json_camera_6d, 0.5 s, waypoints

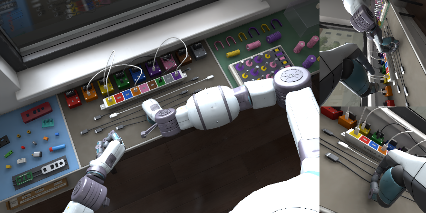R -43 53 1377, -5 39 92, -38 -86 34, 0, tips 24 49 134, 28 65 136, 9 55 93. L -201 126 1152, -39 -36 85, -76 64 -8, 13, tips 21 -34 153, 23 -82 155, 9 -54 93. Base. Camera 1299, 0 -37 -93
{"right": {"position": [-0.043, 0.053, 1.377], "rotation": [-0.923, 0.333, -0.191, -0.381, -0.859, 0.343], "gripper": 0.000, "thumb": [0.024, 0.049, 0.134], "index": [0.028, 0.065, 0.136], "middle": [0.009, 0.055, 0.093]}, "left": {"position": [-0.201, 0.126, 1.152], "rotation": [0.515, 0.678, 0.525, -0.764, 0.641, -0.079], "gripper": 0.013, "thumb": [0.021, -0.034, 0.153], "index": [0.023, -0.082, 0.155], "middle": [0.009, -0.054, 0.093]}, "base": [0.000, 0.000, 0.000]}

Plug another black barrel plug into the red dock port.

{"right": {"position": [-0.040, 0.049, 1.368], "rotation": [-0.923, 0.333, -0.191, -0.381, -0.858, 0.344], "gripper": 0.000, "thumb": [0.026, 0.060, 0.127], "index": [0.030, 0.055, 0.129], "middle": [0.009, 0.054, 0.089]}, "left": {"position": [-0.201, 0.126, 1.152], "rotation": [0.515, 0.678, 0.524, -0.764, 0.641, -0.079], "gripper": 0.013, "thumb": [0.021, -0.034, 0.153], "index": [0.023, -0.082, 0.155], "middle": [0.009, -0.054, 0.093]}, "base": [0.000, 0.000, 0.000]}
